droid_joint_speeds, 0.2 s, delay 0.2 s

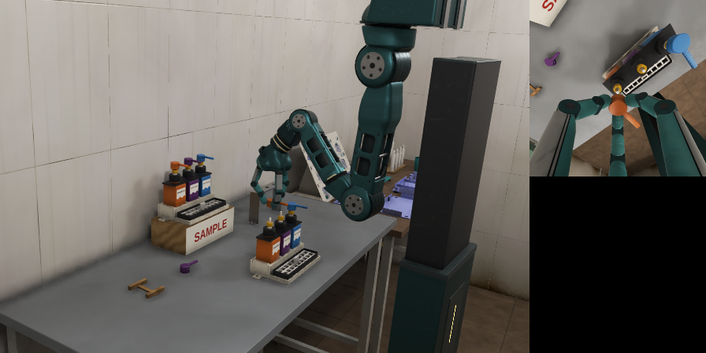R joints 2 -4 142 17 -101 163, 357 22 221, 0 0 -100, -92 -40 0, 24, tips 0 -20 152, 18 11 152, -17 10 153. Torso joints 836. Base. Camera -455 1214 702, 55 -79 -28, -81 -59 6

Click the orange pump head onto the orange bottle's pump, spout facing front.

[-0.01, -0.08, -0.07, -0.01, 0.15, -0.04, 0.94, 0.000, 0.000, 0.000, 0.000, 0.000, 0.000, 0.000, 0.000, 0.000, 0.000, 0.000, 0.000, 0.00]
